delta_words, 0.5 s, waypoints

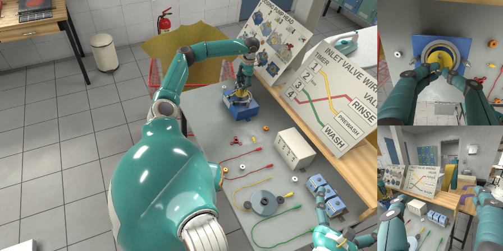R 391 623 258, 66 7 74, 75 -4 -66, 126, tips 0 -75 146, 12 74 147, -12 74 147. L 272 889 1025, -1 100 0, 36 0 -93, 2, tips 0 10 145, 12 -8 146, -12 -10 147. Base. Camera 1050, -1 76 65, 100 1 0

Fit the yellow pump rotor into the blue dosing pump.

R left 1 up 1 tipaway 0 L right 1 down 8 tipaway 0 close 2t500492497i500506498m500507497 B500500500
